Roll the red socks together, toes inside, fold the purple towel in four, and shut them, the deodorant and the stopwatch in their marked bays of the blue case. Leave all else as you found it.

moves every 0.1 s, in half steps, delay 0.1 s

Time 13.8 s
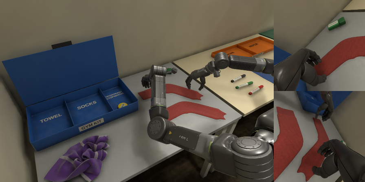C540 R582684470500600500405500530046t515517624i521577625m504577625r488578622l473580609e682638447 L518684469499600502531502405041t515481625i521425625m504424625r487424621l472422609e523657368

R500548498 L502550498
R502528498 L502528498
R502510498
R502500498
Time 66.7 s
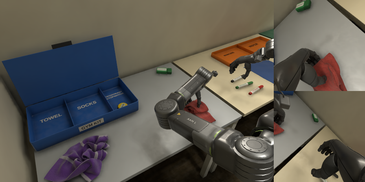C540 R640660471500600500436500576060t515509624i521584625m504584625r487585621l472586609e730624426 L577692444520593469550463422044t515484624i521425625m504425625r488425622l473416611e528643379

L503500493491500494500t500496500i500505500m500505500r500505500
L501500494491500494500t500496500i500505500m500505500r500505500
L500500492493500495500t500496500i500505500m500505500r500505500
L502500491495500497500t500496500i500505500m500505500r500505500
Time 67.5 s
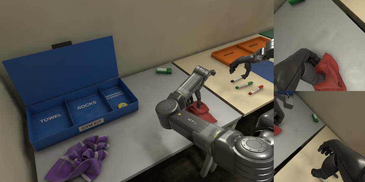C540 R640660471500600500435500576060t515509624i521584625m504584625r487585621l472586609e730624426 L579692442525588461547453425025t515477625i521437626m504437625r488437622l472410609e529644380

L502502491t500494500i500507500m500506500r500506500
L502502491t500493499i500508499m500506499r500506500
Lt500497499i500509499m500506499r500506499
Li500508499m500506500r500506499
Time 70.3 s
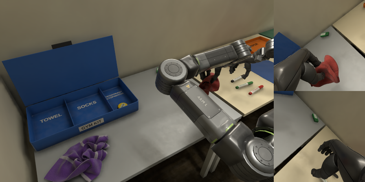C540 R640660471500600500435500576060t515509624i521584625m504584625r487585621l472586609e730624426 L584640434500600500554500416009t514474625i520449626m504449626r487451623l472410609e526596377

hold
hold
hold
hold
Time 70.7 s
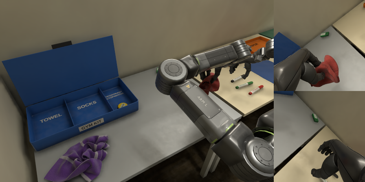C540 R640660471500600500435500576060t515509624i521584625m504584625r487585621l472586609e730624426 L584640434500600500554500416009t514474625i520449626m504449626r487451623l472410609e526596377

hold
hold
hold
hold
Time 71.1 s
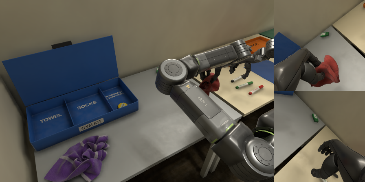C540 R640660471500600500435500576060t515509624i521584625m504584625r487585621l472586609e730624426 L584640434500600500554500416009t514474625i520449626m504449626r487451623l472410609e526596377

hold
hold
hold
hold
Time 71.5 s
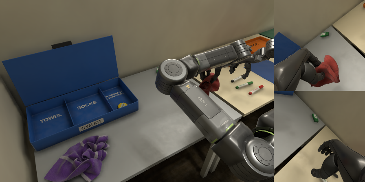C540 R640660471500600500435500576060t515509624i521584625m504584625r487585621l472586609e730624426 L584640434500600500554500416009t514474625i520449626m504449626r487451623l472410609e526596377

hold
hold
hold
hold
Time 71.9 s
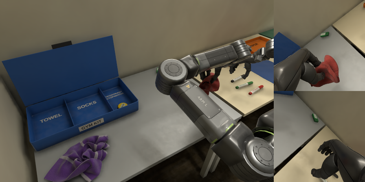C540 R640660471500600500435500576060t515509624i521584625m504584625r487585621l472586609e730624426 L584640434500600500554500416009t514474625i520449626m504449626r487451623l472410609e526596377

hold
hold
hold
hold
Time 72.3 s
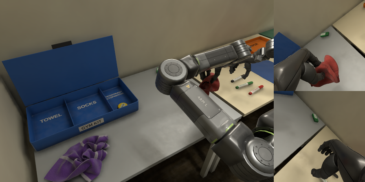C540 R640660471500600500435500576060t515509624i521584625m504584625r487585621l472586609e730624426 L584640434500600500554500416009t514474625i520449626m504449626r487451623l472410609e526596377

hold
hold
hold
B500501500
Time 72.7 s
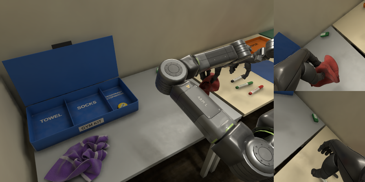C540 R640660471500600500435500576060t515509624i521584625m504584625r487585621l472586609e730624426 L584640434500600500554500416009t514474625i520449626m504449626r487451623l472410609e526596377

B503506502
B509517506
B516529510
B522540514
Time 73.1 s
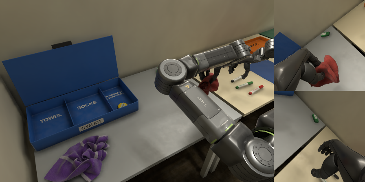C540 R638660471499600500435499576060t515509624i521584625m504584625r487585621l472586609e726624427 L581639434499600500554500416009t514474625i520450626m505449626r487451623l472410609e522596376

B527549517
B530555519
B531557519
B530555519
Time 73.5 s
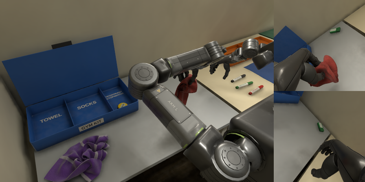C540 R608660471500600500431500573060t515509624i521584625m504584625r487585621l472586609e699624432 L553640431500600500558500419009t514474625i520450626m505449626r487451623l472410609e498596371

B528553518
B525546516
B521538514
B515527510
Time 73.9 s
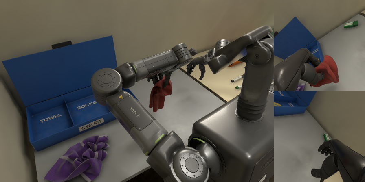C540 R575660470500600500428500569060t515509624i521584625m504584625r487585621l472586609e669624434 L523640427500600500562500422009t514474625i520450626m505449626r487451623l472410609e472596364

B508515505
R506498499
hold
hold
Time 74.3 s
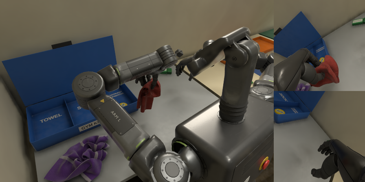C540 R564659468500600500427500568060t515509624i521584625m504584625r487585621l472586609e659624435 L512640425501600500564499423009t513474625i520450626m505449626r487451623l472410609e462596361

hold
hold
hold
hold
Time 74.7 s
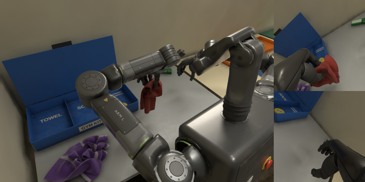C540 R565660469500600500427500568060t515509624i521584625m504584625r487585621l472586609e659624435 L513640425500600500564500423009t513474625i520450626m505449626r487451623l472410609e463596361

hold
hold
hold
hold
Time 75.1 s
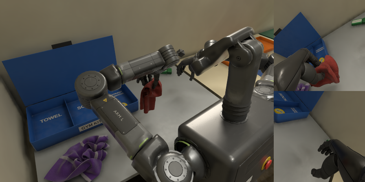C540 R565660469500600500427500568060t515509624i521584625m504584625r487585621l472586609e659624435 L513640425500600500564500423009t513474625i520450626m505449626r487451623l472410609e463596361

hold
hold
hold
hold
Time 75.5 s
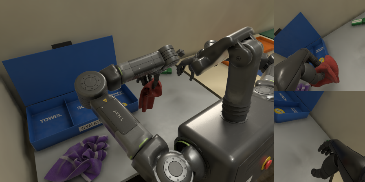C540 R565660469500600500427500568060t515509624i521584625m504584625r487585621l472586609e659624435 L513640425500600500564500423009t513474625i520450626m505449626r487451623l472410609e462596361

hold
hold
hold
hold
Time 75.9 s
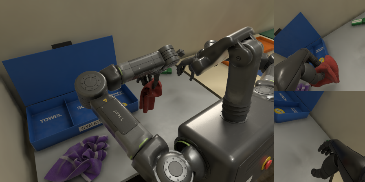C540 R565660469500600500427500568060t515509624i521584625m504584625r487585621l472586609e659624435 L513640425500600500564500423009t513474625i520450626m505449626r487451623l472410609e463596361

R487496537500514502500i500501500m500501500l500501500 L454498503500502500500
R475496577501528506500t500495500i500505500m500505500r500505500l500505499 L406498509500506500500
R465498599502536508500i500505500 L376500511500508498500
R465498599501536506500m500504500 L378500510500508498500
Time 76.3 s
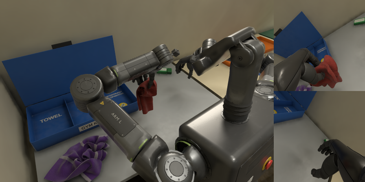C540 R562659476498600500433498574062t515508624i521586625m504586625r487586621l472588609e654625438 L504640426500600499562500422009t514474625i520450626m505449626r487451623l472410609e457598357

R469498598503536505500 L382496511500508500500e458514443
R470496596504536507500 L386496511500508500500
R470498596504538507500 L386496511500506500500
R469498598504538507500e424502529 L384498509500506500500
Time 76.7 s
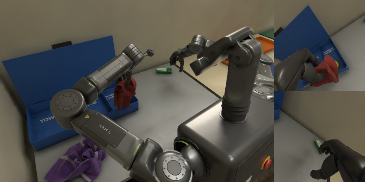C540 R555660497494600502454496589070t515505624i521589625m504589625r487590621l472591608e642628445 L480640429501600499557498418009t514474625i520450626m505449626r487451623l472410609e448602344

R467498598504536507500e420498526 L382498511500508500500
R467496598504536507500e413498524 L382498511500508500500
R468496596504536507500e402496522 L384496511500508500500
R470500594503536505500e399494514 L386500511500506500500
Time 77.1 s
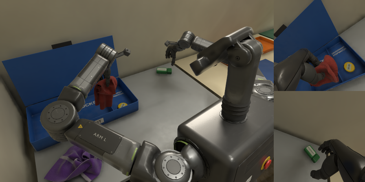C540 R548660517489599505478493597070t515505624i521589625m504589625r487590621l472591608e626628450 L455640432502600498553497415009t514474625i520450626m505449626r487451623l472410609e443606337

R473520581503532505500 L392512510500506500500
R478548564503524505500 L404534509500506500500
R489570535503514504500 L438558506
R496574513 L470576504
